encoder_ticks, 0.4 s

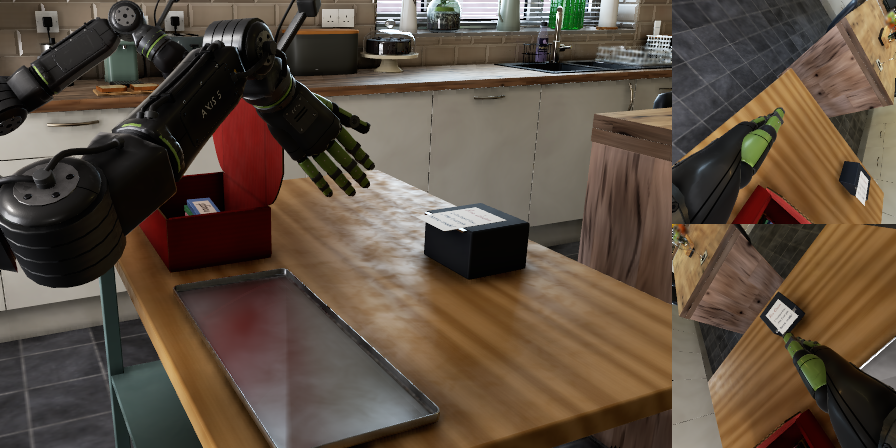R joints 85 39 -59 82 75 -66 120, 656 -132 220, 34 88 -33, 62 -48 -62, 29, tips 56 104 75, 27 142 99, 4 153 102, -18 145 97, -40 122 85. L joints 78 45 -38 64 82 -77 89, 664 302 225, 32 -89 -33, -63 -45 63, 28, tips 55 -104 74, 27 -140 101, 5 -154 102, -17 -145 97, -39 -120 89. Torso joints 349. Base. Camera 247 -1030 403, 43 85 -31, 90 -45 1
3012,2495,1374,2984,2907,1292,3410,29,56,104,75,27,142,99,4,153,102,-18,145,97,-40,122,85,2933,2561,1617,2778,2976,1168,3056,28,55,-104,74,27,-140,101,5,-154,102,-17,-145,97,-39,-120,89,349,0,0,2048

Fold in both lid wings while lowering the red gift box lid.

3025,2391,1349,2989,2822,1281,3524,29,56,104,75,27,144,96,4,153,102,-18,145,97,-40,122,85,2904,2517,1593,2913,2908,1196,3214,28,55,-104,74,27,-143,98,5,-154,102,-18,-145,97,-40,-122,86,349,0,0,2048
